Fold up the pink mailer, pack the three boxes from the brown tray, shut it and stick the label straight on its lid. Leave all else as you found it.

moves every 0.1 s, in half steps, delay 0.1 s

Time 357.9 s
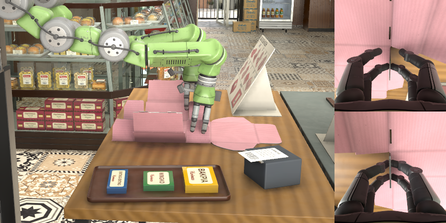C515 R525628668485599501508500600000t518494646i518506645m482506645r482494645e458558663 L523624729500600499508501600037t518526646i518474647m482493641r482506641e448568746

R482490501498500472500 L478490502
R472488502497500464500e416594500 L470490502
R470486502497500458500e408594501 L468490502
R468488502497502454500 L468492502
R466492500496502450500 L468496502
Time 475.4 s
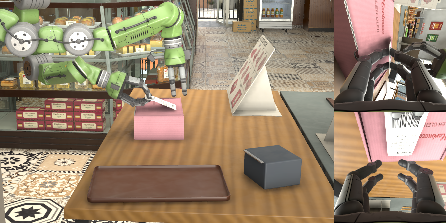C515 R510605698513599500499500600036t519474647i518526647m482526647r482474647e427559683 L483610702593538501538407501000t518503645i518494645m482495645r482504645e376595760

R494544515 L496502499
R498538500
R498536498500498500500
R498522498
R496512499500500500500 L498496500
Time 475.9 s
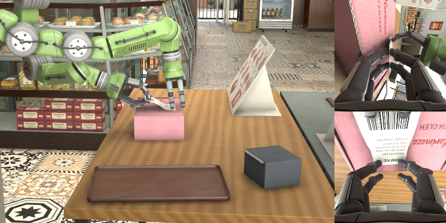C515 R509615702514599500499500600034t519475646i518525646m482526647r482474647e426562684 L483611702593538501538407501000t518503645i518494645m482495645r482504645e376595760

R496512499
hold
Lt500475484i500537472m500535474r500468479
Rt499499501 Lt500491496i500515493m500514494r500488495
Lt500501500i500500501m500500501r500500501
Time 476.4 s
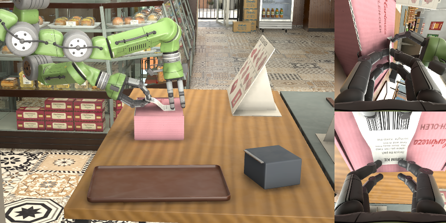C515 R509615702514599500499500600035t519475646i518525646m482526647r482474647e426562684 L483611702593538501538407501000t518504646i518494646m482495645r482505645e376595760

Lt500501500i500499500m500499500r500501500
Ri500502501 Lt500501499i500498499m500499499r500501499
Lt500501499i500498499m500499499r500501499
Lt500506499i500494499m500495499r500505499
Lt500508500i500492501m500493500r500508500
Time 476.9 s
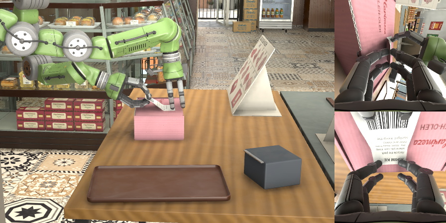C515 R509615702514599500499500600034t518475647i518525646m482526647r482474647e426562684 L483610702593537501537407501001t518508645i518491645m482491646r482508646e376595760

Li500491501m500493500r500507501
Rt500498501 Lt500503501i500492502m500496501r500504501
Ri500503501 Lt500501501i500494501
Le503512495
hold
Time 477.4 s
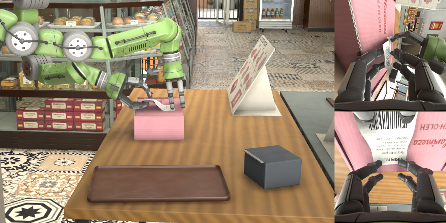C515 R509615702514599500499500600034t518475647i518525646m482526647r482474647e426562684 L483610702593537501537407501017t518514647i518481647m482484647r482514646e376595760

Li500499500m500501500
Li500501501
hold
Rt500497500 Li500502501m500501500
Li500502500
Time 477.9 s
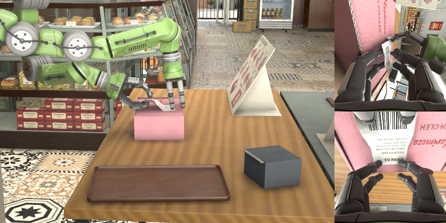C515 R509615702514599500499500600034t518475647i518525646m482526647r482474647e426562684 L483610702593537501537407501017t518514647i518482647m482484647r482514646e376596760

R500500500i500504501
Li500502499
Rt500499501i500504502
Rt500501500
hold
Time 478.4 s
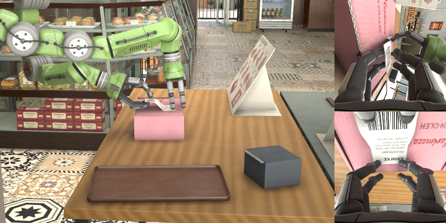C515 R509615702514599500499500600038t518473647i518526647m482526647r482474647e426562684 L483610702593538501538407501014t518514647i518484647m482485647r482514646e376596760

Rt500502500
hold
Rt500501500
Ri500503500 L490498500500502500500
L478498500500506498500
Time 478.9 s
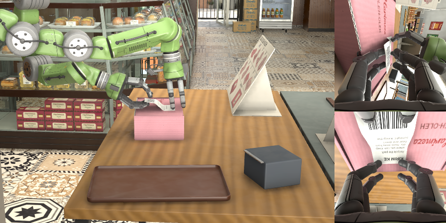C515 R509615702514599500499500600036t518474647i518526647m482526647r482474647e426562684 L482610702593538500538407501014t518514647i518484647m482485647r482514646e375595761

Ri500502500 L470496501499508496500
L466496502501508496500i500501500
L464498500501508496500i500501500
L461500498499508496500
L455504499499506496500
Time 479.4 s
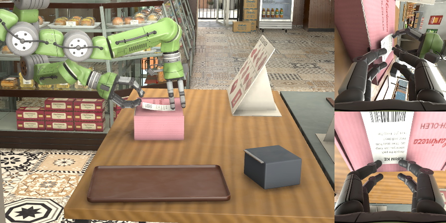C515 R509615702514599500499500600036t518474647i518526647m482526647r482474647e426562684 L474610702594535493534406498014t518514647i518485647m482485647r482514646e370596768

L447514501499504496500
L455530499500500498500
Ri500501501 L473548498500494500500
L493558497501488504500
L508558497501486508500
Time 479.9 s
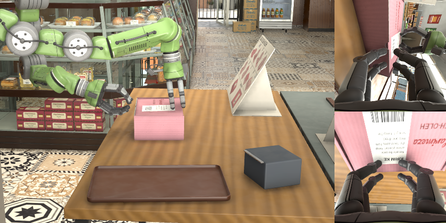C515 R509615702514599500499500600036t518474647i518526647m482526647r482474647e426562684 L465619702594534496534406499013t518514647i518485647m482485647r482514646e368597771

L510542498501488508500
L504518499
L500502500
hold
hold
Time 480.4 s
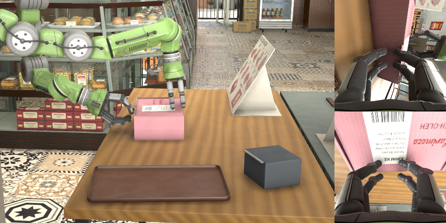C515 R509615702514599500499500600036t518474647i518526647m482526647r482474647e426562684 L467625702593537501537407500013t518514647i518485647m482485647r482514646e370598768

R489504498i500501500 L498500500500502500500
R477512498 L498500500500504498500
R467516497 L498500500499506496500
R461518498 L498500500499506496500
R457518499 L498500500499506496500
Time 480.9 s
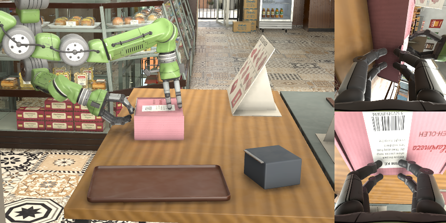C515 R505615702515599500499500600034t518475646i518525646m482526647r482474647e422567684 L467625702593536497536407499013t518514647i518485647m482485647r482514646e369598770

R457518497t501498501 L498500500499508496500
R459518497 L498500500499508496500
R459518497i500502502 L498500500499508496500
R457518499t501497501 L498500500500506498500
R457518499 L498500500502506498500
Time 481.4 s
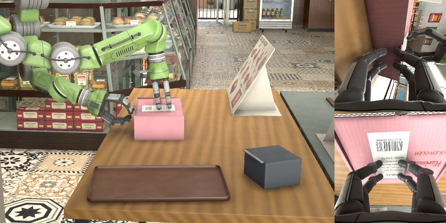C515 R495616702515599500499500600033t518475646i518525646m482526647r482474647e414573683 L466625702594533491533406498013t518514647i518485647m482485647r482514646e367598773

R457518497t500497501i500503502 L498498500501506496500
R457518497i500504502 L498500500499508496500
R457518499t500497501 L500500500499508496500
R457518499 L500500500499506496500
R467518497i500505502 L498500500500504498500
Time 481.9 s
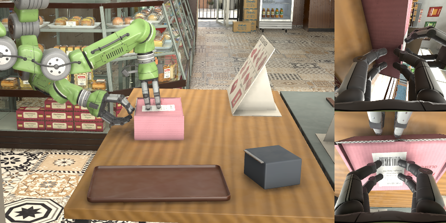C515 R486616702515599500499500600034t518474646i518524646m482526647r482474647e407578682 L466625702594530485529405496013t518514647i518485647m482485647r482514646e365598775

R481518497
Rt501498501i500505502
Ri500505502
hold
Ri500506502
L500498498
L502500498
hold
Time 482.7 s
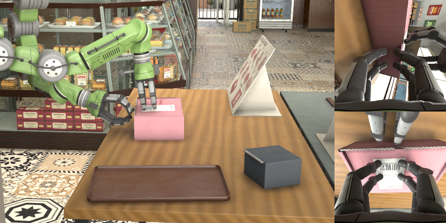C515 R484616702514599500499500600036t519474647i518526646m482526647r482474647e406578682 L466625702594530485529404495013t518514647i518485647m482485647r482514646e365598775

hold
R493510497i500506502m500501500r500499500 L496498499t500501500
R493478495t500491501i500513502m500507500r500493500 L480490499t500506500i500494500m500494500r500506501
R492442487500502498500t500484501i500520501m500512500r500488500 L464480500t500512500i500489500m500489500r500512501
R483432460499504494500t500489500i500512499 L456470501t500516500i500484500m500484500r500517500
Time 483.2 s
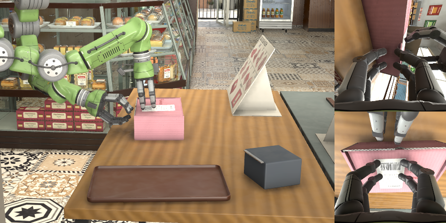C515 R484611701514599500500500600055t519466648i518536648m482531647r482469647e405576681 L463624702594530485529405495023t518520647i518481647m482481647r482519647e365597777

R472452432499504492500t500496499i500503499 L458466505500498502500t500518500i500482500m500482500r500519500
R467474414499506492500i500496499 L469460511501494504500i500486500
R466484408499508492500t500502499 L482456515501492506500
R466490406499508494500 L493456519502492510500
R468490406499506494500 L498454523500492510500m500498500
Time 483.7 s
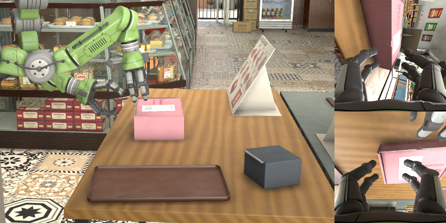C515 R476603680521598499505500600060t519462646i518538647m482537646r482463647e396578672 L456613705593534489534406496059t518537647i518463647m482463647r482537647e364594781

R468490406499506492500 L500452524500490510500
R466490408497508492500 L498452525502490510500
R465490409497508492500 L498452523502490510500
R467490408499506492500 L498452523501490508500e504494487
R467490408499506492500e467502475 L500452524501490508500e506504485
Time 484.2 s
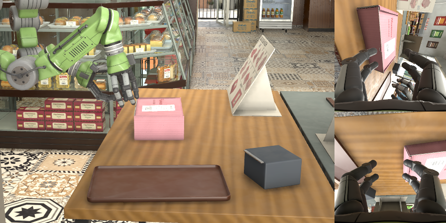C515 R468601655528596497511500599059t519463646i518538647m482537646r482462647e386582664 L456601712590543497543410499059t518538647i518462647m482462647r482537647e364591780

R466490408499508494500 L500454524500490510500
R467488410499508494500 L498454523500490510500
R470490416497506492500 L498456523501490508500
R479494447497504494500 L498470514501494506500
hold
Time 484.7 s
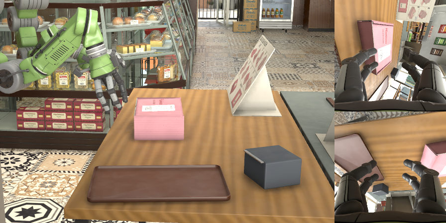C515 R461598634534594495516500599059t519463646i518538647m482537646r482462647e379583659 L456590717587550503550413502059t518538647i518462647m482462647r482537647e365589776

R498498500
hold
hold
hold
R498500500
